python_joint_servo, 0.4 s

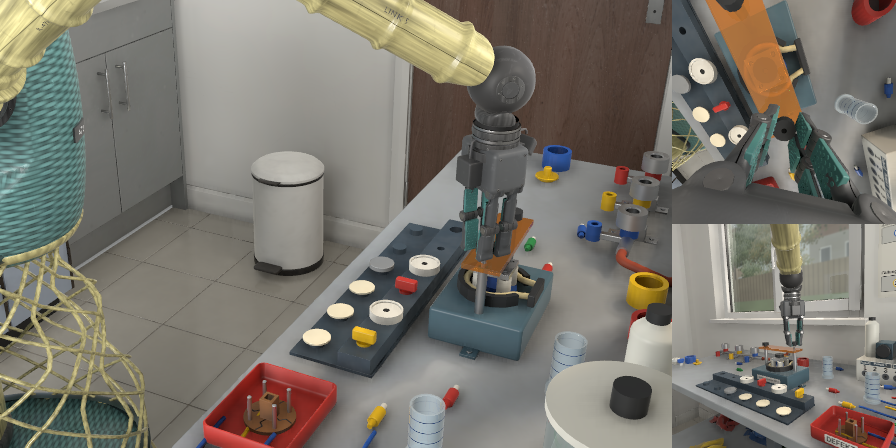R joints 134 23 13 79 -30 -60 -19, 871 -368 172, 0 0 -100, 47 -88 0, 24. Torso joints 553. Camera 680 -1482 747, -1 90 -45, 100 2 1
arm.servo_j([2.347, 0.397, 0.231, 1.375, -0.515, -1.050, -0.331])
arm.gripper.move(0.024)
torso.move(0.553)

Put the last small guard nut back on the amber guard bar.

arm.servo_j([2.338, 0.397, 0.228, 1.381, -0.517, -1.035, -0.330])
arm.gripper.move(0.017)
